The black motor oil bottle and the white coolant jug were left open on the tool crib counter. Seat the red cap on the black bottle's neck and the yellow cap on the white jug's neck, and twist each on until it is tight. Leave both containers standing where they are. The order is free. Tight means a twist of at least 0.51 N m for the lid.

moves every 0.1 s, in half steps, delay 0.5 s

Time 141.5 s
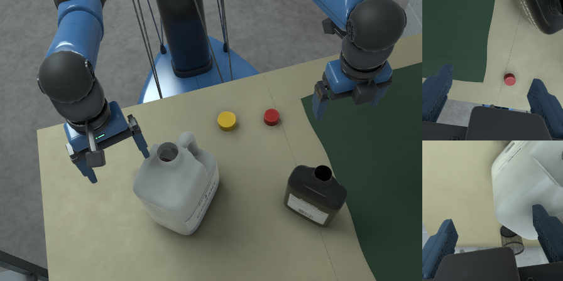C564 R441688330508598482589501545094e420664411 L546686354500600500403500476094e528652428

hold
R503498510496488500500 L499504504498500499500
R505498526491470501500 L496510509493500497500
R510500545486450503500 L492516514488500498500
R516498558481434505497 L490520520486500497500
R521500566477426508500 L489524524484500496500
R525504568476424512500 L488526525482500495500
R526508566475422514500 L488526525482500495500
R528512565473424515500 L491524524482500495500
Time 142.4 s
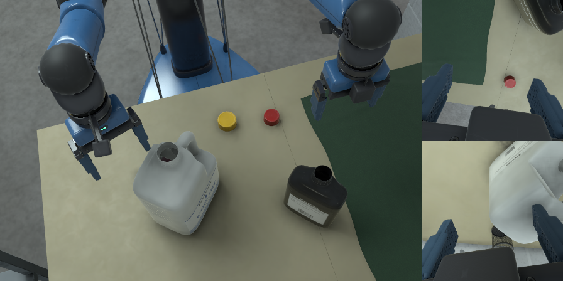C564 R442688335512597477578505563094e419669417 L545688356501600495403500476094e527658432

R530518561472424517500 L489524524484500496500
R533522560473424520497 L489526524484500496500
R533526558472426521500 L489526524482500495500
R535530554470428523500 L488524525482500495500
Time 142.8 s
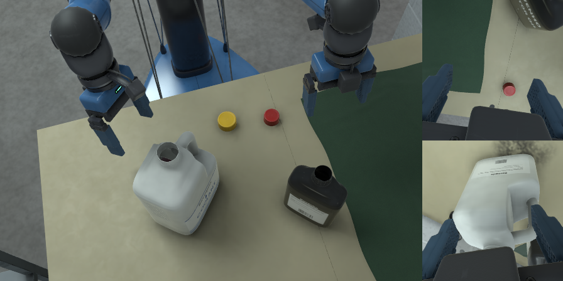C564 R448688349520593469529525592091e418679431 L543694361505598482403500476094e524669442

R536534551469428524500 L488524525484500496500
R539540548471428525496 L489526524484500498500
R541546544470428527500 L489526524482500497500
R540550541468428526500 L489526524482500495500
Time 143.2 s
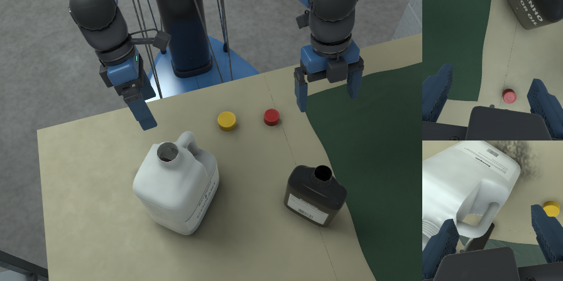C564 R455693362526589462471545585091e416686446 L540699366508595470403500476094e520678455

R540552539468430526500 L489526524482500495500
R541554537469430529500 L489524524482500495500
R542558536467430530500 L488524525482500495500
R543560534467430530496 L488524525482500495500
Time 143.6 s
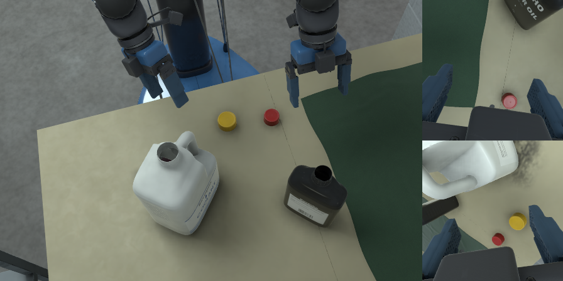C564 R464702373531585458424549543086e413690460 L538705372510590458403500476094e517685468

R541558533468436528500 L489522524484500496500
R538552530468442526500 L489520522484500496500
R530544527474452522500 L491518518486500497500
R522532519481464516500 L495514513490500498500
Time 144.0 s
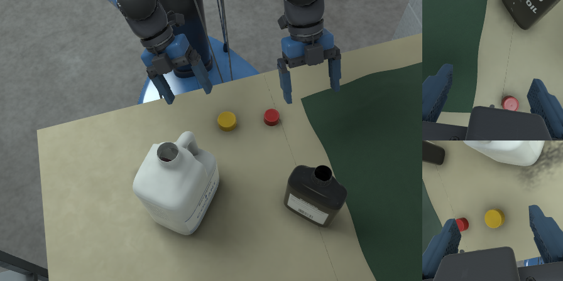C564 R473714381536582456407533485086e409691470 L535710377513583446403500476094e514690482

R513518511490478509500 L497508507
R505506504497492503500 L499502504498500499500
hold
R500500500500500500500
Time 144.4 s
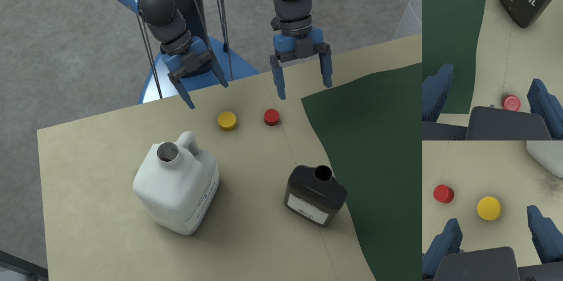C564 R481726388540579454419506441082e406692475 L533715382516576437403500476094e511691495

hold
R500504500 L500506500
R500518500e500518500 L500520500e500518500
R500534500e500536500 L500534500e500536500
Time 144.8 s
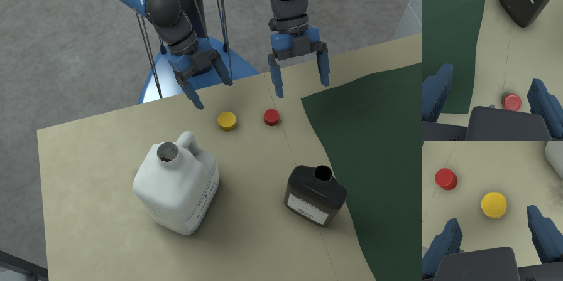C564 R483729389541579454426500433082e405692475 L533716383516574435403500476094e511692498

R500542500e500544500 L500542500e500544500
R500536500e500542500 L498536499e501542498
R500524500e500530500 L500524500e501530498
hold
hold
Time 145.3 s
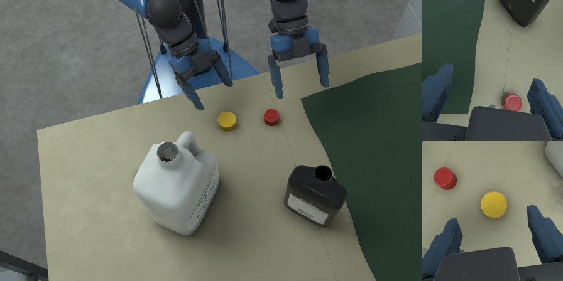C564 R483732389541579454426500433082e405695475 L533719383516574435403500476094e511695498

hold
hold
hold
R513514484500500500493
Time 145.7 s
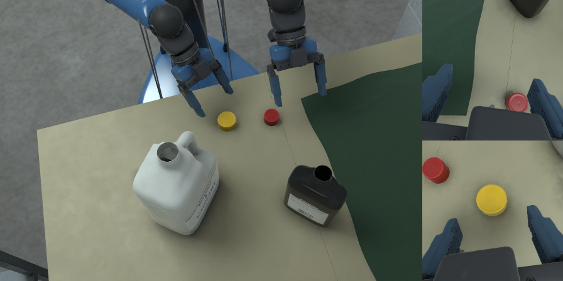C564 R483739389541579454426500433082e405702475 L533726383516574435403500476094e511702498

R527526470500500500487
R530530467
R526530472500500500488
R519528479
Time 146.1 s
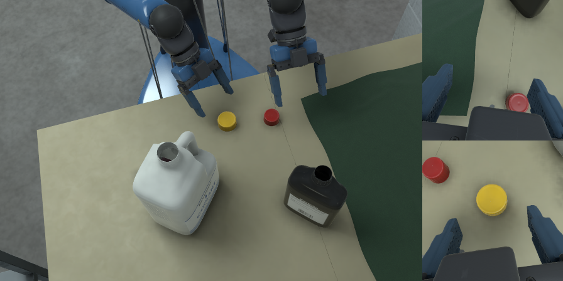C564 R483738389541579454426500433082e405702475 L533726383516574435403500476094e511701498

R511522489
R503512497
hold
hold
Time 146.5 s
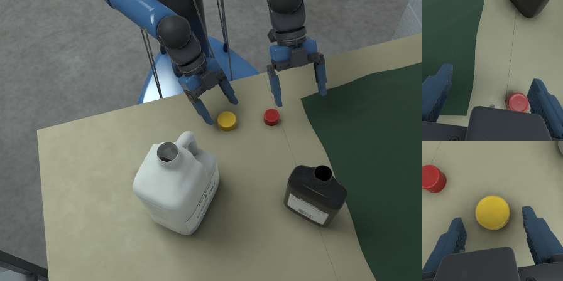C564 R488744383541579454426500433066e411701469 L533726383516574435403500476094e511702498

R500498500500500500460
R500500500500500500460
R500500500500500500460
R500500500500500500460
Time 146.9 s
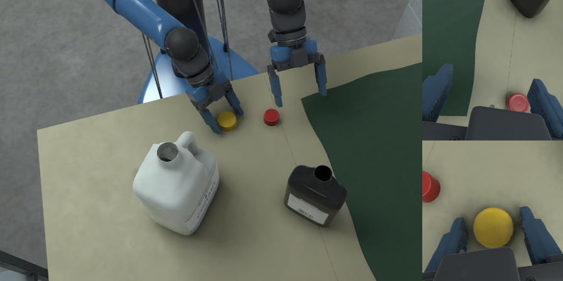C564 R490748381541579454426500433066e412701467 L533726383516574435403500476094e511702498

R500498500500500500460
R500498500500500500490
R500500500500500500490
R500500500500500500490
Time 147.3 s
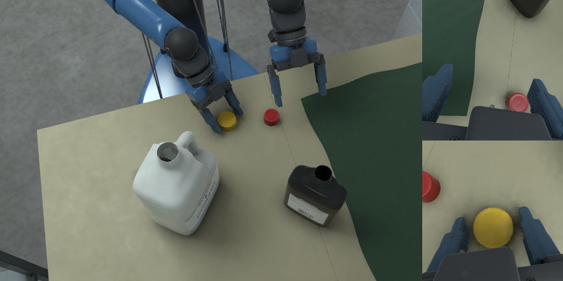C564 R490748381541579454426500433049e412701467 L533726383516574435403500476094e511702498

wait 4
R499468497500498500500
R498436493500494500500
R492410482501484503500
R486392469501476503500
R484384464501472503500
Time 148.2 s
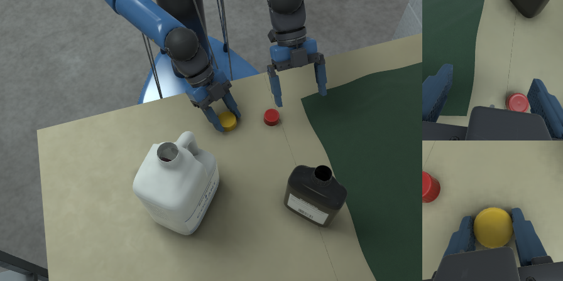C564 R490748381541579454426500433046e412701467 L533726383516574435403500476094e511702498

R482384463501470503500
R481384460502468501500
R481386456500468500500
R477390448498470499500
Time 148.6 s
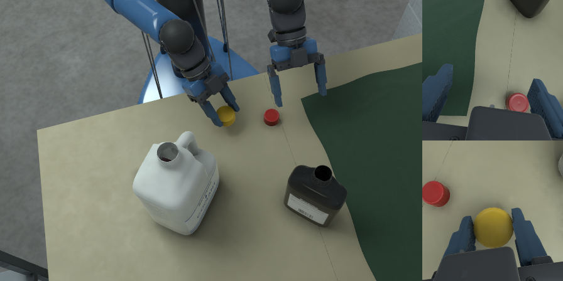C564 R489732378544579458432499427046e415700463 L533726383516574435403500476094e511702498

R475394443498470499500
R472400435499470497500
R466408427498468495500
R460424420497468497500
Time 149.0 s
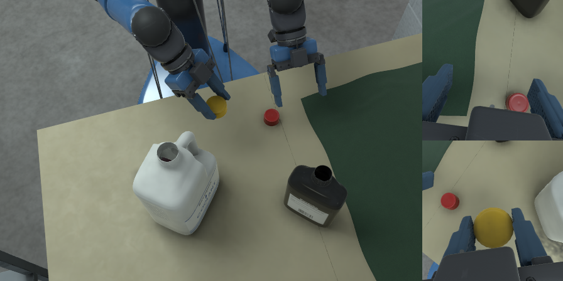C564 R485707370552580469450500413046e420696447 L533726383516574435403500476094e511702498

R456442419499470497500
R456466425500472500500
R460488437501476503500
R469502454501482503500
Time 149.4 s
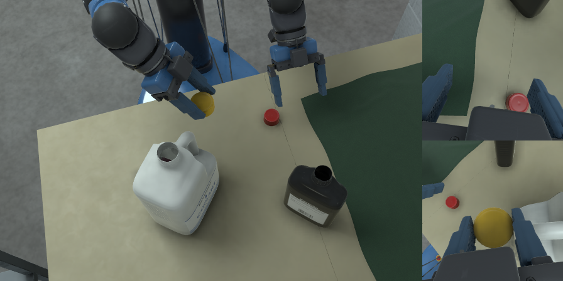C564 R480687358558579480469499405046e423688430 L533726383516574435403500476094e511702498

R477508470501486503500
R487506484
hold
hold
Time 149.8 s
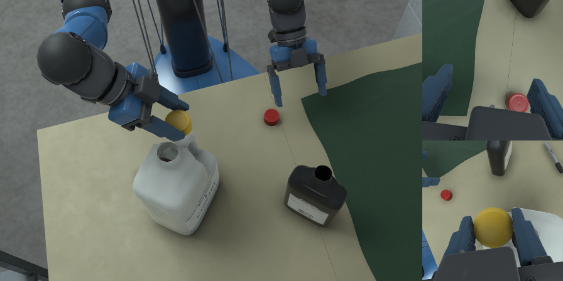C564 R471674341563577494492499400046e420672410 L533726383516574435403500476094e511702498

hold
hold
R500504500501500496500
R500508500501500492500
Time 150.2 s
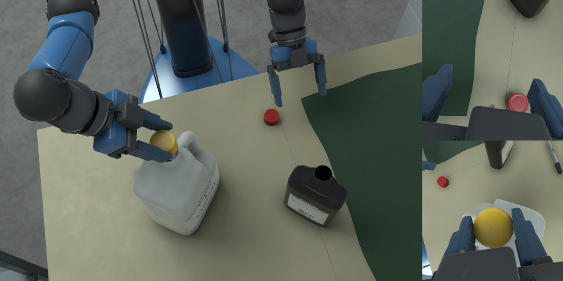C564 R465675333562578502503500400046e417665403 L533726383516574435403500476094e511702498

R497508501501500492500
R497508501501500492500
R499508502500500489500
R499508502500500489500
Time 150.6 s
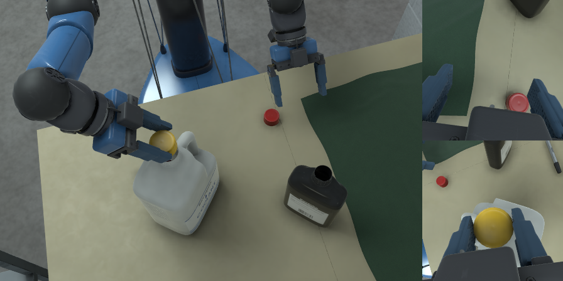C564 R466675333562578502503500400046e417665403 L533726383516574435403500476094e511702498

R499508502499500491500
R497510501501500492500
R497510501502500490500
R497508501500500489500
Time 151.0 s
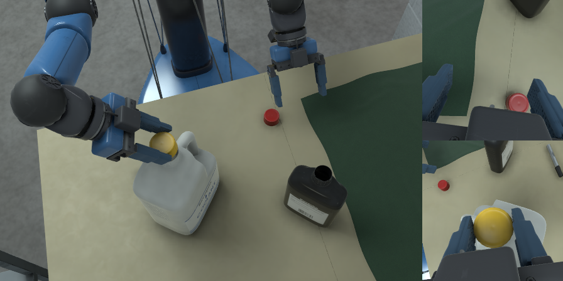C564 R465677333566575502503500400046e416666404 L533726383516574435403500476094e511702498

R500506500
R502506501
R506504502
R507502503 L500500500
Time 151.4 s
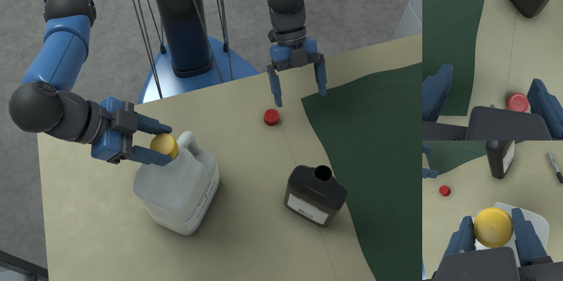C564 R465679334572569503503501400046e413669406 L533726383516574435403500476094e511702498

R506502500
R504502500501500503500
R506502500501500509500
R506504500498500516500
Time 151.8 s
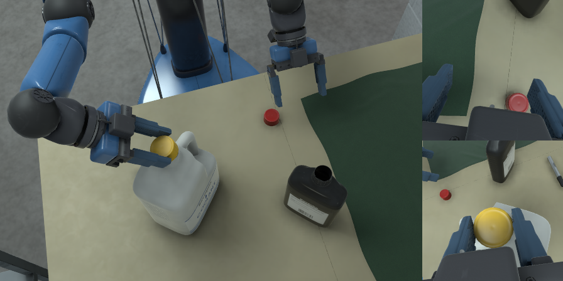C564 R465681334575566503503500400046e413670407 L533726383516574435403500476094e511702498

R504506501498500521500
R504508501499500519500
R502510501499500514500
R500512500501500509500
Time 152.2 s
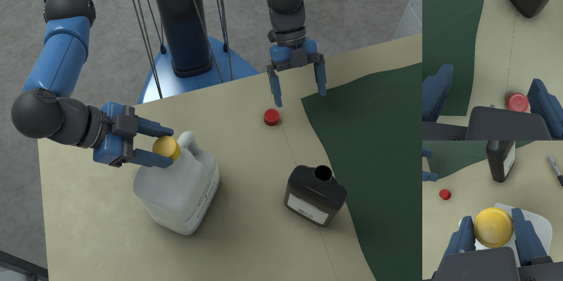C564 R466681334574568503503501400046e414670406 L532726383516574435403500476094e511702498

R500512500
R500510500
R502508501
R500500500500500500500
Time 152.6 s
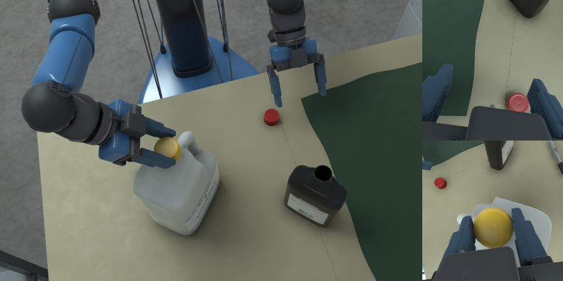C564 R466683334564577502503500400046e417668406 L533726383516574435403500476094e511702498

R502500501
hold
hold
hold
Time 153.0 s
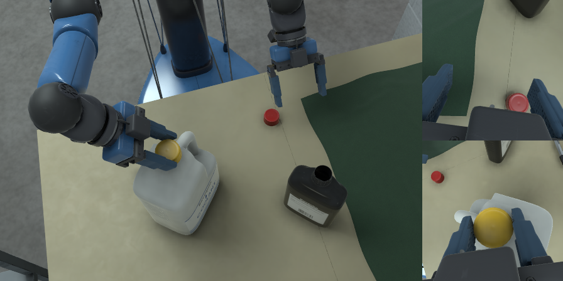C564 R466685334561579502503500400046e417668406 L533726383516574435403500476094e511701498

hold
R502500501500502500500
R502500501500516500500
R503502499500536500500
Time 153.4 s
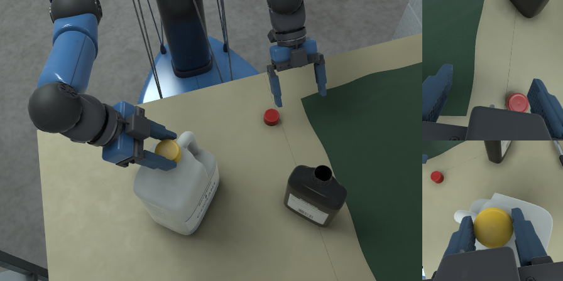C564 R466685334561579502503500400046e417668406 L533726383516574435403500476094e511702498

R501502496500552500500
R501502496500564500500
R500502496500570500500
R500502496500570500500
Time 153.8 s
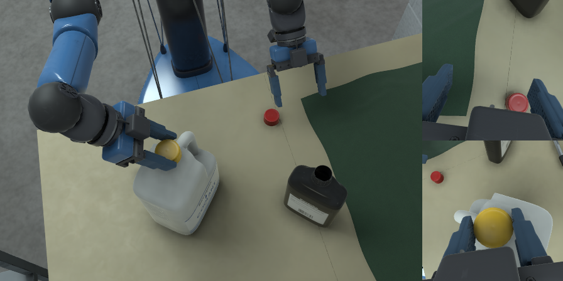C564 R466685334561579501501500400046e417670407 L533726383516574435403500476094e511702498

R500502496500568500500
R498502495500570500500
R497502497500570500500
R497502497500570500500
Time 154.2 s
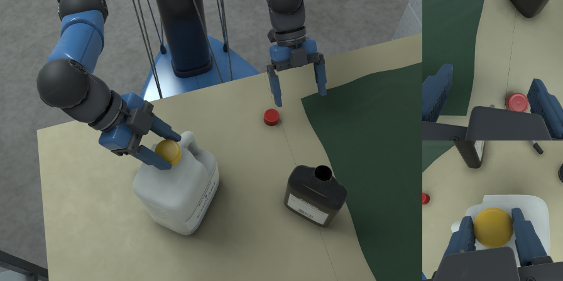C564 R466685333556579475460500408046e419679417 L533726383516574435403500476094e511702498

R497502497500570500500
R494502498500570500500
R494502498500570500500
R494502498500570500500
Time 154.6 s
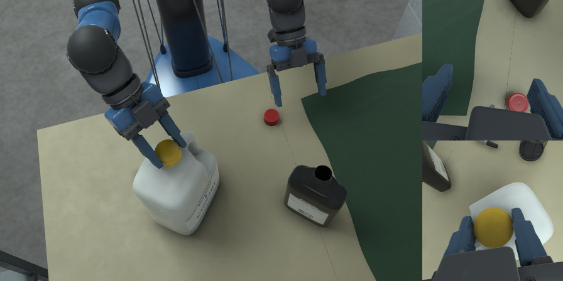C564 R465685332536579450419499442046e424684425 L533726383516574435403500476094e511702498

R494504500500570500500
R494504500500568500500
R493504502500568500500
R495504502500568500500
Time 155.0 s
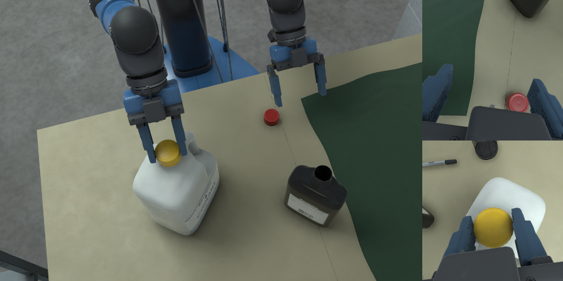C564 R464685332505579439400499491046e432683427 L533726383516574435403500476094e511701498

R495504502500560500500
R495502502500544500514
R496502500500524500500
hold
